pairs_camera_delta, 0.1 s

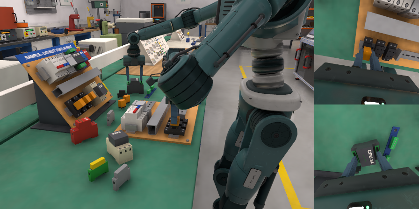R -119 -140 1270, 0 93 37, 99 -6 13, 58. L 61 49 819, 0 93 37, 24 -36 90, 20. Base. Camera 420, 0 -93 -37

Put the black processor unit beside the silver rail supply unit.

R: position x=+0 y=+9 z=+4 rotation rx=+0.0 ry=+0.0 rz=+0.1 | L: position x=+0 y=+9 z=+4 rotation rx=+0.1 ry=+0.0 rz=+0.1 grip=-9 | base forward=+0 left=+0 turn_left=+0.0
